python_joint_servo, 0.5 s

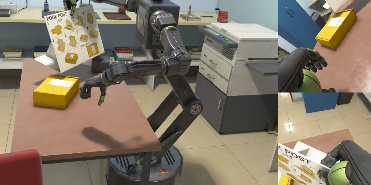R joints 96 37 -66 107 78 -101 113, 486 -96 380, -1 50 -86, 77 -55 -33, 0, tips 16 37 123, 21 50 125, 5 49 124, -12 48 121, -27 49 109. L joints -7 72 11 80 115 -70 -70, 410 496 136, 12 -13 -98, -65 74 -18, 53, tips 15 -13 124, 21 -81 125, 4 -81 125, -12 -82 122, -27 -83 110. Torso joints 435. Base. Camera 559 1805 762, -23 -88 -40, -97 22 8
right.servo_j([1.677, 0.645, -1.145, 1.860, 1.367, -1.769, 1.971])
right.gripper.move(0.000)
right.move_thumb(0.016, 0.037, 0.123)
right.move_index(0.021, 0.050, 0.125)
right.move_middle(0.005, 0.049, 0.124)
right.move_ring(-0.012, 0.048, 0.121)
right.move_little(-0.027, 0.049, 0.109)
left.servo_j([-0.120, 1.254, 0.193, 1.390, 2.008, -1.221, -1.226])
left.gripper.move(0.053)
left.move_thumb(0.015, -0.013, 0.124)
left.move_index(0.021, -0.081, 0.125)
left.move_middle(0.004, -0.081, 0.125)
left.move_ring(-0.012, -0.082, 0.122)
left.move_little(-0.027, -0.083, 0.110)
torso.move(0.435)
base.move(0.000, 0.000, 0.000)

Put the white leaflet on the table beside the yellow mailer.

right.servo_j([1.668, 0.479, -1.122, 1.916, 1.416, -1.722, 1.920])
right.move_thumb(0.017, 0.063, 0.111)
right.move_index(0.019, 0.033, 0.116)
right.move_middle(0.005, 0.044, 0.122)
right.move_ring(-0.012, 0.044, 0.119)
left.servo_j([-0.121, 1.254, 0.194, 1.391, 2.008, -1.221, -1.225])
